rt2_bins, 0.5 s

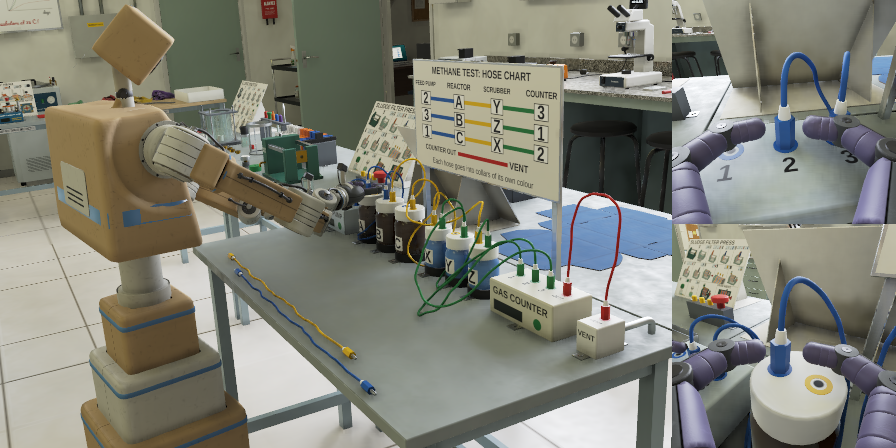R 667 -37 157, 93 36 0, 36 -93 0, 27, tips 0 -22 130, 0 22 131. L 696 105 97, 96 -28 0, -28 -96 0, 27, tips 0 22 130, 0 -21 131. Base. Camera -519 -1653 629, 53 80 -28, 82 -57 -7

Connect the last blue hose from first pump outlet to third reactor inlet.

0 97 115 130 122 130 133 202 128 128 128 128 128 128 97 140 131 132 130 125 201 128 128 128 128 128 128 128 128 128
